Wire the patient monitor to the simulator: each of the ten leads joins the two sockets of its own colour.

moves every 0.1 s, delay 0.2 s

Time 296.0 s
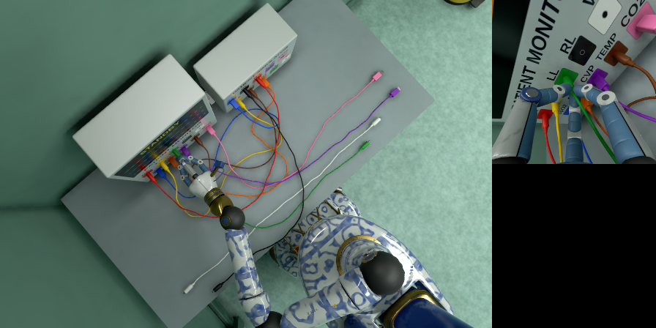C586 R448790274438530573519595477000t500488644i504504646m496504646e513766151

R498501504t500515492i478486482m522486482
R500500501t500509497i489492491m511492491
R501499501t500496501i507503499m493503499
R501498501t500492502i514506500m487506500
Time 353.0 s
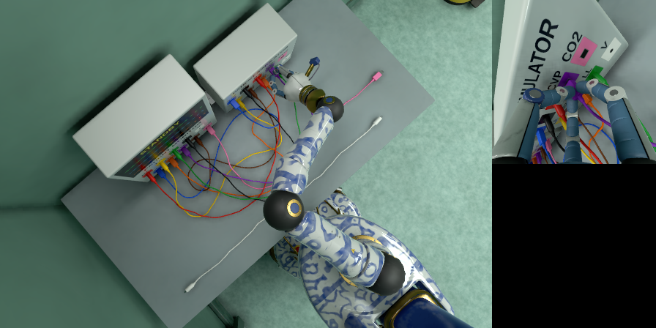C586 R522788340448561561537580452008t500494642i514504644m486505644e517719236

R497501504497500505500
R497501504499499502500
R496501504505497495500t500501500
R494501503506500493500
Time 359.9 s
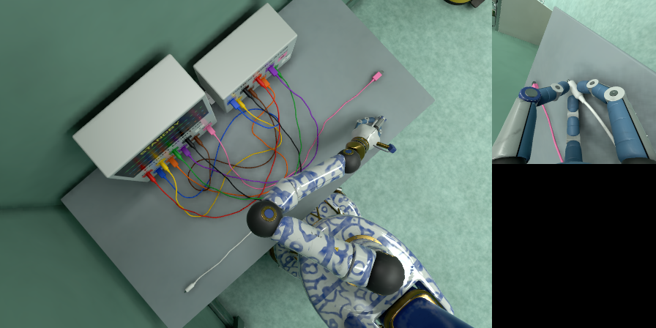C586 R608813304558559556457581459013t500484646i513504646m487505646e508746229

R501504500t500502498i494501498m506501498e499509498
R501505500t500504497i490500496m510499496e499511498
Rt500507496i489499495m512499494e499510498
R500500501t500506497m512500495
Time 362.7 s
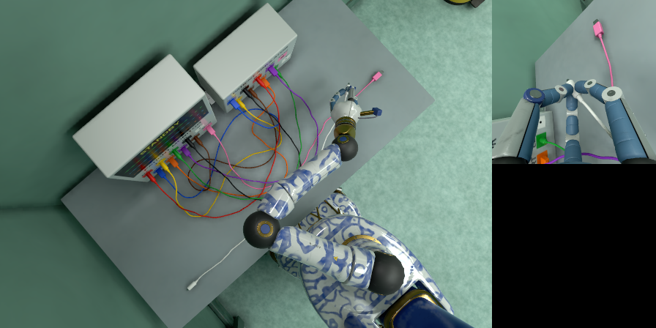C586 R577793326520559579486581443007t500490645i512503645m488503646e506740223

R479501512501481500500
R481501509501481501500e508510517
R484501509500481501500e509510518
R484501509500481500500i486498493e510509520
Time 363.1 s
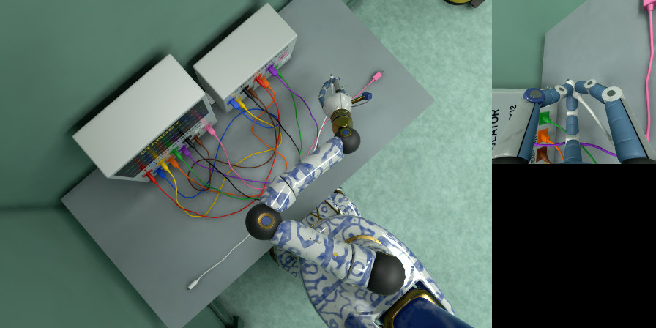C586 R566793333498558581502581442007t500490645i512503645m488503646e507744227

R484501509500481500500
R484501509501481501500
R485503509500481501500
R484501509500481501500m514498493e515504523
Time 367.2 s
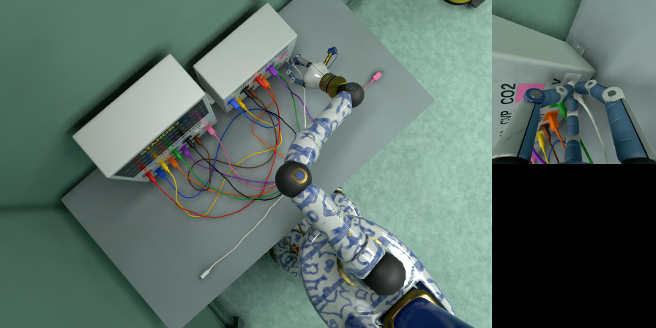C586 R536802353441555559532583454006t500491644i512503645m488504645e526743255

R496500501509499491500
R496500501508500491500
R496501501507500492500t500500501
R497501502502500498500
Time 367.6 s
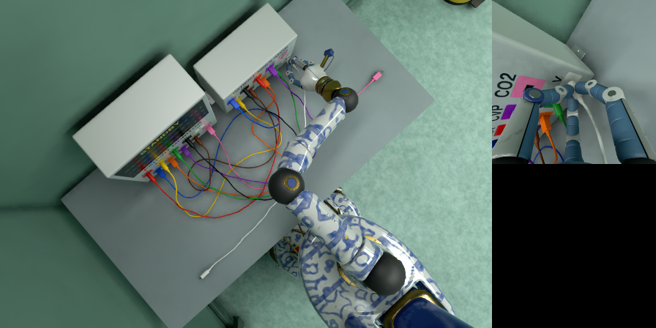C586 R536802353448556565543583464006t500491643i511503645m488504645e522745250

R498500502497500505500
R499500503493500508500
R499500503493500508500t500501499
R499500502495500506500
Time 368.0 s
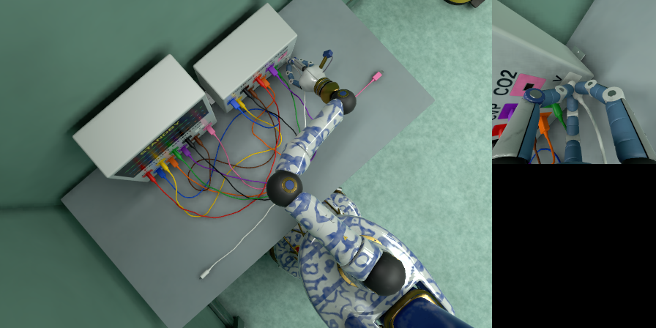C586 R536802353449555565543583464006t500491645i511503644m488504645e521745249

R498500502
hold
hold
R498500501e499505499
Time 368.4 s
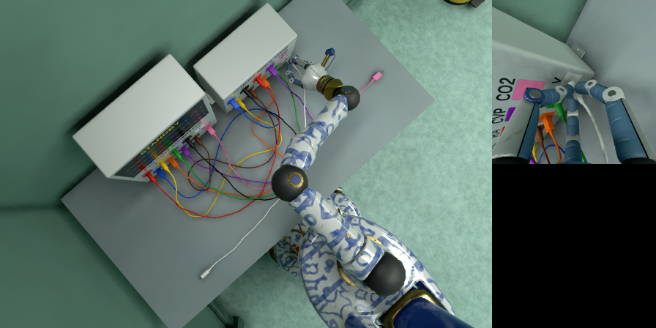C586 R536802353445556562538583459006t500491644i511503644m488504645e524742252

Rm519495489
R499500500
hold
hold
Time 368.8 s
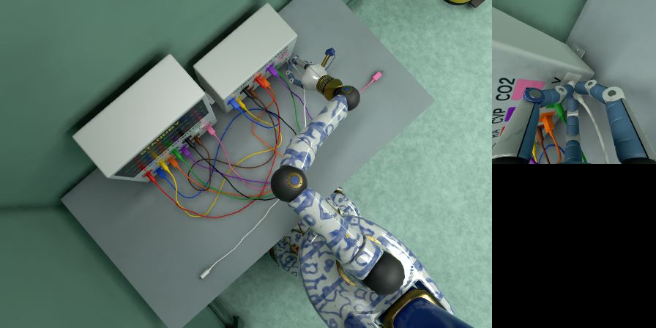C586 R536802353445556562538583459006t500491644i511503644m488504645e524744252

Rm520494489
hold
Ri486496493m515495492
Ri495499498m505499498
Rt500499500i500501500m500501500
Rt500498500i501501500m499501500
Rt500497500i501501500m499501500
hold
Ri501501499m499501499
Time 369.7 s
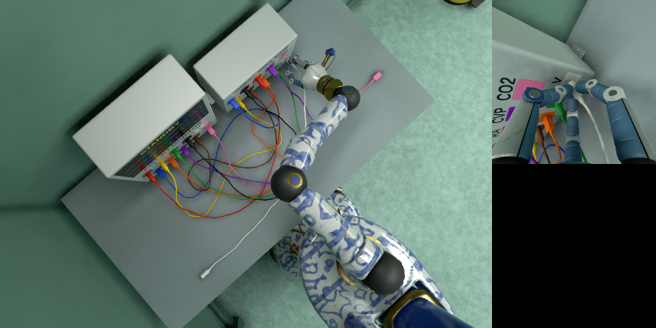C586 R536802353445556562538583459010t500490644i513504645m486505646e524743252

hold
R501500499501500501500
R503501497504500504500
R506502494508501508500t500495503i501504503m500503502e503498503
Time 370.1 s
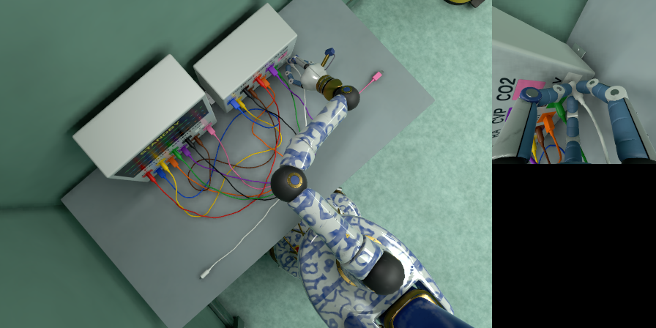C586 R536802353445556562538583459013t500488644i514505644m485506645e524743252

R508504492511501510500t500498501i498502501m502501500e507496507
R507506492511501510500t500498502i501503502m500503502e510494509
R506508495509501508500t500503501i497499501m503499501e510497509
R504507496507501507500t500503501i497499501e509501508
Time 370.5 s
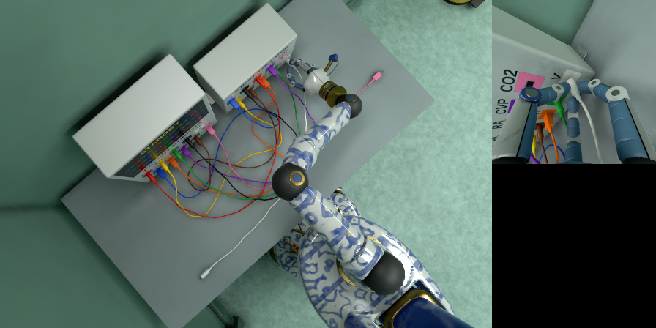C586 R538803351441544568529590467016t500485646i515507646m485508646e525743253

R503504498t500505500i496498500m504498500e507498506
R502503499t500505500i495498500m505497500e506496505
R500500500500500500500t500500499i495497500e505494504
R499499501t500499500i495498500m501500500e504493503
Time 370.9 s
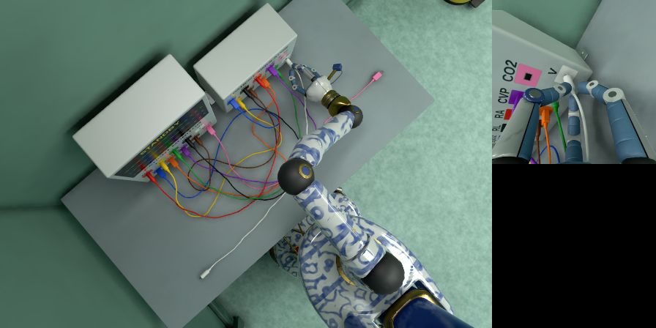C586 R540806349438531572520595477011t500488647i512507647m488507647e528742257

R499498502500500500500i495497499m500500499e505490503
R499496502i495497499e506488503
R498496503t500504498i494496497m507496497e505489502
R497498503t500512493i485491489m517490490e504493502
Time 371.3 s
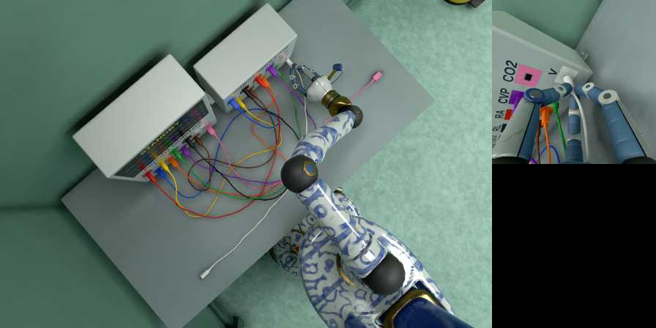C586 R539805350438531572520595477006t500488647i507504647m489507647e530739258

R495499504t500519489i477487481m526485482e504493502
R494500504t500520488i476486480m527484480e504494502
R493500505m526484480e505492502
R492501506e505492502
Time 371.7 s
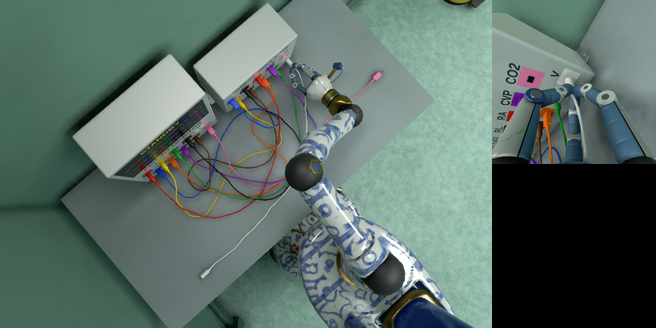C586 R539804350438531573520595477001t500491645i504502645m491506646e532735259

R492501507e504495502
R491501506500500500500m518482483e504495502
Rt500514492i483491487m513484488
Rt500496502i504504503m493495504
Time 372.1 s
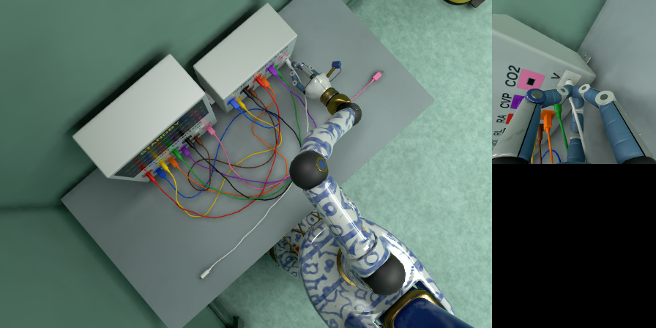C586 R538804352438531573520595477000t500492644i502500643m500508643e535732260

Rm495493503
Rm497492503
R497500500m499491501
R498500501m500490500e503496501
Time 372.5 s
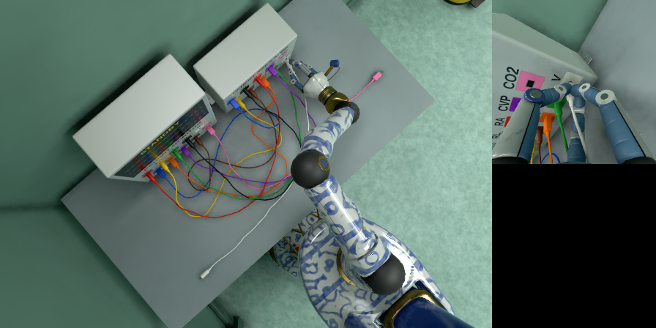C586 R537804352439530573520595477003t500487647i505500645m499510645e535731260

R499499501t500502499i499503500m501492499e505495502
Rt500500499i502505500m497495499e504496502
Rt500496500i507508501m489499500
Rt500493500i510510501m484502499
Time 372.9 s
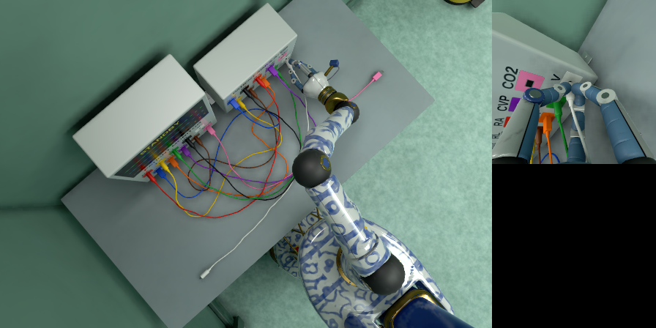C586 R537805352438531573520595477004t500487647i507500646m500510647e536730261

Ri509508501m484502500
Rm485500500
Rm491499500
R501500500m497498500
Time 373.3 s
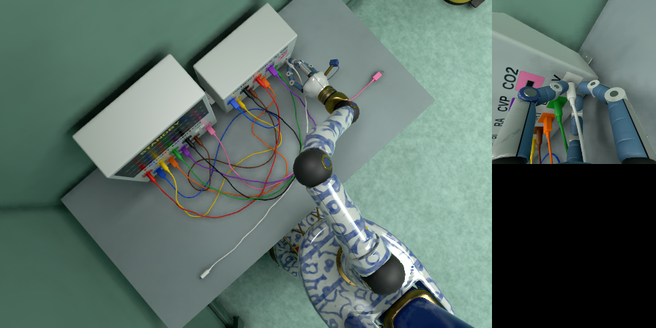C586 R536804353438530572520595477019t500481647i515508646m488512646e537730261

Rt500501500i499500500m502498500
R502500498t500505498i495497498m505498498
R504500496t500501500i499500500m501500500
R505500495m501500500
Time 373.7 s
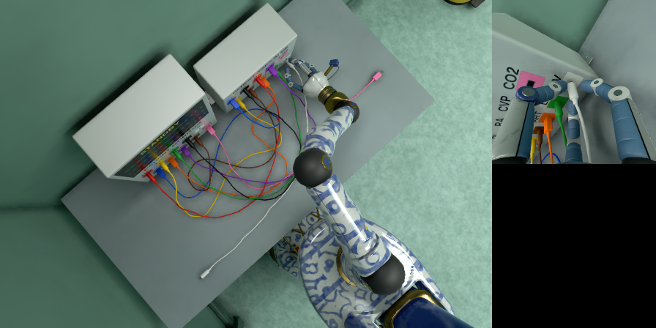C586 R536804353438530572520595477025t500480647i518510647m481510646e537730261

R505500496m500500501
R504500496t500499500
R504499496
R503499497
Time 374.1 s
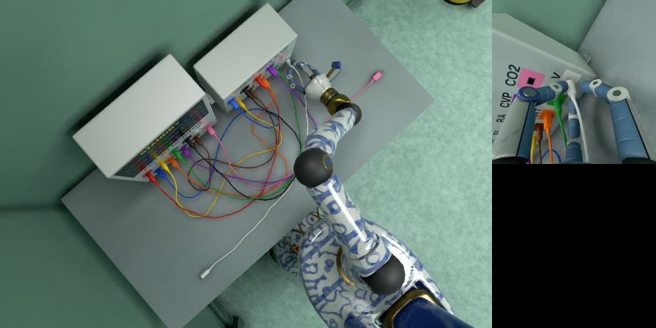C586 R538804351438530573520595477022t500481647i516510646m483510646e537729261

hold
hold
hold
R499502497t500505500i496497500m504498500
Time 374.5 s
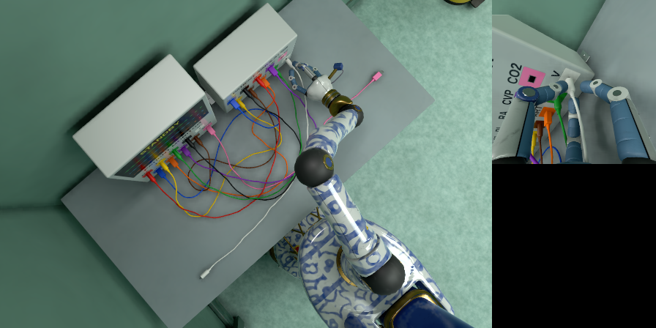C586 R539804350438530573520595477022t500481647i516510646m483510646e538729261

R498504495
R498504496t500505500i496497500m504498500
Rt500505500i496498500m504498500
Rt500505500i496498500m504498500
R501500502t500505500i495498500m504497500
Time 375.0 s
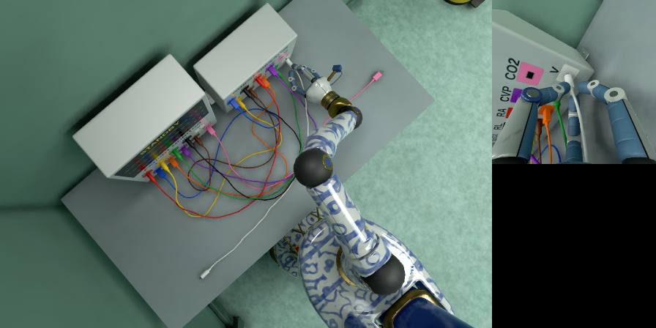C586 R539805348438531572520595477014t500486647i513507647m487508647e537729261

Rt500501500i495497500m504497500
R500500503t500499500i495497500m500499500
R498499503t500502499i498499499m502499499
R496499504500499500500t500510495i489494492m512493492
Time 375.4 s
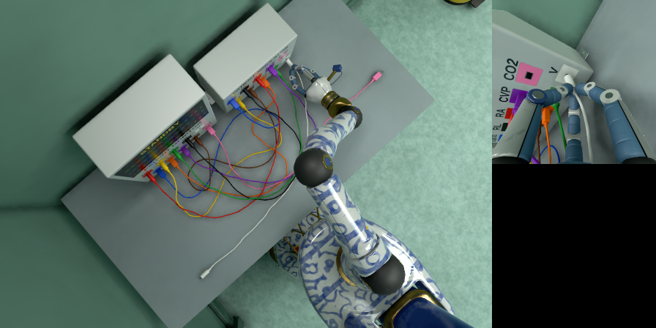C586 R539806349438531572520595477005t500490647i509505647m490506647e537729261

R495499504t500518491i480488485m522488485
R494500505t500521487i474484479m527484479
R493500505i475485480
R492501506t500519488e496503498
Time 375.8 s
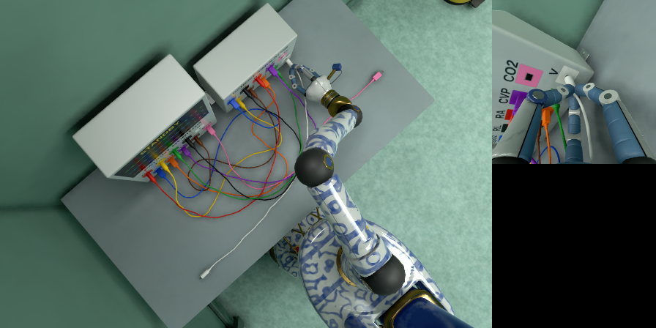C586 R539805350438531572520595477002t500493645i507505646m491506646e538729262

R491501506
R490501507
hold
hold
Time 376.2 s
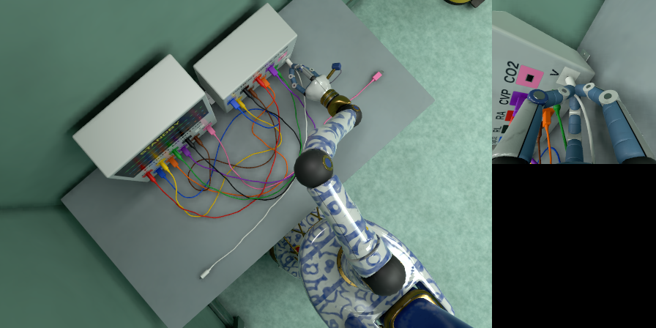C586 R538805350438530572520595477001t500494645i507505646m491507646e537730261

hold
R491502507498500502500
R490501507495500505500
R490500507493499508500
R491500507492499509500
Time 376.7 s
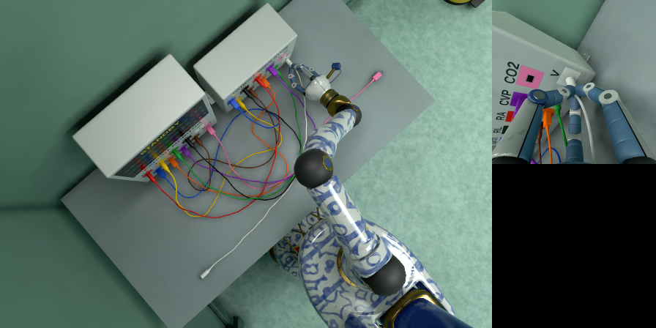C586 R538805350438530572519595476001t500494644i507505646m491507646e537730261

R491501507
R490501506501499498500
R490501506506499493500
R489502507507499491500
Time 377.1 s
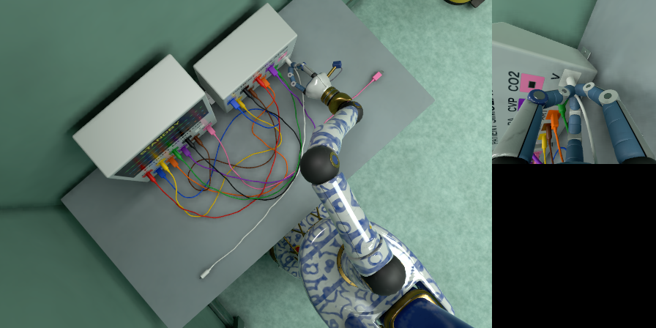C586 R537805351435530570509594468001t500494645i507504646m491507646e541728263

R489503507508499491500
R489503507508499491500
R488503507508499491500
R488504507508499491500
